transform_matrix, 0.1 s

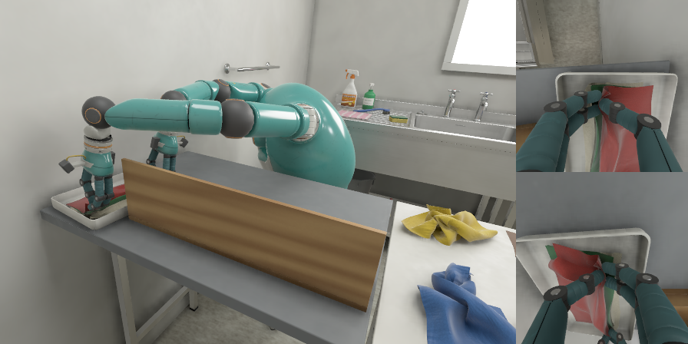R 538 250 41, 26 2 -97, -65 74 -16, 0, tips 0 -6 142, 12 7 145, -12 9 145. L 682 385 43, 21 -5 -98, 66 -73 18, 0, tips 0 5 141, 12 -8 144, -12 -8 144. Base. Camera 463 1129 425, -24 -89 -38, -97 24 5
right matrix: -0.714 -0.650 0.260 0.538 -0.670 0.742 0.016 0.250 -0.203 -0.163 -0.966 0.041; gripper: 0.000; thumb: 0.000 -0.006 0.142; index: 0.012 0.007 0.145; middle: -0.012 0.009 0.145
left matrix: 0.723 0.659 0.205 0.682 0.680 -0.731 -0.049 0.385 0.118 0.175 -0.977 0.043; gripper: 0.000; thumb: 0.000 0.005 0.141; index: 0.012 -0.008 0.144; middle: -0.012 -0.008 0.144
base: 0.000 0.000 0.000

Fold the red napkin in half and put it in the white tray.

right matrix: -0.714 -0.651 0.258 0.538 -0.670 0.743 0.020 0.250 -0.205 -0.159 -0.966 0.041; thumb: 0.000 0.012 0.132; index: 0.012 -0.008 0.137; middle: -0.012 -0.007 0.137
left matrix: 0.723 0.660 0.207 0.683 0.681 -0.731 -0.048 0.386 0.120 0.176 -0.977 0.043; thumb: 0.000 -0.010 0.133; index: 0.012 0.006 0.138; middle: -0.012 0.006 0.138
